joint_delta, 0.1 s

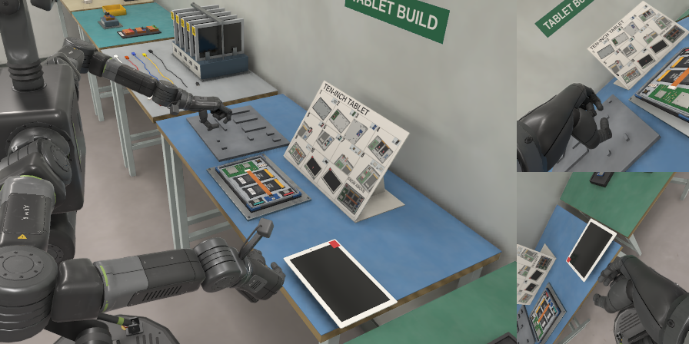R joints 27 94 -43 112 -71 30 -98, 429 -348 167, 26 88 -41, 60 -48 -64, 26, tips 15 27 124, 21 67 125, 4 67 126, -12 68 122, -27 70 109. L joints 29 83 -52 111 2 -20 81, 493 392 103, 46 -6 -88, -88 11 -47, 7, tips 17 -31 106, 18 -63 108, 6 -43 74, -10 -40 66, -21 -39 59. Torso joints 303. Base. Camera 211 -1063 878, 23 81 -55, 96 -27 1

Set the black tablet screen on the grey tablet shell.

R498494493500564501532499t500500500i500500500m500500500r500500500l500500500 L501499500500502499499501t500500500i500500500m500500500r500500500l499500500
